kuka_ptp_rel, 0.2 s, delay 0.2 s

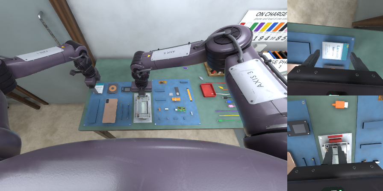R joints 91 2 -121 77 -60 7 -14, 478 11 42, 0 -1 -100, 1 -100 1, 14. L joints 83 42 -108 69 -67 2 30, 552 309 37, 0 0 -100, 100 1 0, 89. Torso joints 772. Base. Head 0 60. Camera 124 3 663, 49 0 -87, 0 -100 0

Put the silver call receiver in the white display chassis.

R: PTP_REL {A1 -0.08, A2 -0.31, A3 -0.10, A4 -0.54, A5 -0.18, A6 0.38, A7 -0.23}
R: GRIP(7.4)
